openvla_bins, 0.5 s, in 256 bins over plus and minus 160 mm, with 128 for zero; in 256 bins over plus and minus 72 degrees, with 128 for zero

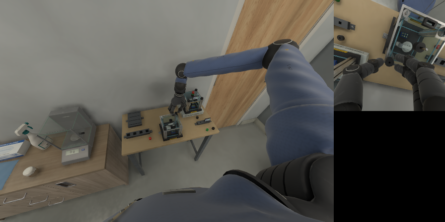R 78 9 924, -4 68 73, -87 33 -36, 28, tips 0 -26 176, 15 24 178, -15 25 178. Base. Head -14 48. Camera 863, 0 -67 -75

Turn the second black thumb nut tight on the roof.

127 127 129 128 66 58 48 128 128 128 128 128 128 128 128 128 128 128 128 128 128
